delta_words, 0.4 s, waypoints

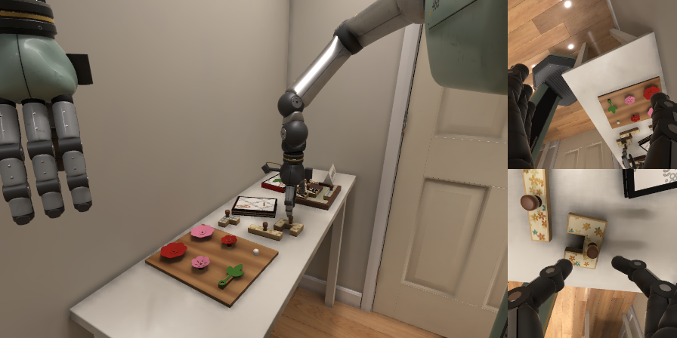R 117 387 777, 1 100 1, 29 -1 96, 43, tips 0 -31 145, 23 103 129, 0 29 147, -23 102 129. L -225 111 297, 0 100 1, -52 0 85, 126, tips 0 76 145, 23 -74 147, 0 -74 147, -23 -74 147. Base. Camera 462, 0 32 95, 100 0 0

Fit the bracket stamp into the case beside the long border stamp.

R down 31 tipaway 0 close 26t500512500i500500500m500489500r500499500 L right 0 B500500500
